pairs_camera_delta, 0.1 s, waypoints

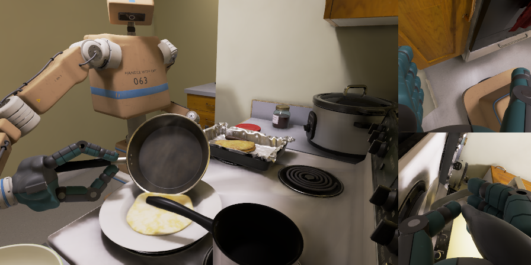R -224 75 566, 83 -23 51, -23 -97 -7, 9, tips 0 -19 178, 43 15 183, 14 15 183, -14 15 183, -43 15 183. L 40 148 1373, 29 90 -32, -84 8 -54, 156, tips 0 97 180, 43 -93 183, 14 -93 183, -14 -93 183, -43 -93 183. Camera 1288, 1 -94 -34

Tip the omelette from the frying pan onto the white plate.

R: position x=-1 y=-1 z=-1 rotation rx=-0.3 ry=+0.4 rz=-0.9 grip=-9 thumb thumb_x=+0 thumb_y=+18 thumb_z=-7 index index_x=+0 index_y=-9 index_z=-4 middle middle_x=+0 middle_y=-10 middle_z=-4 ring ring_x=+0 ring_y=-8 ring_z=-4 little little_x=+0 little_y=-8 little_z=-4 | L: position x=+0 y=+0 z=+0 rotation rx=-0.1 ry=+0.0 rz=+0.0
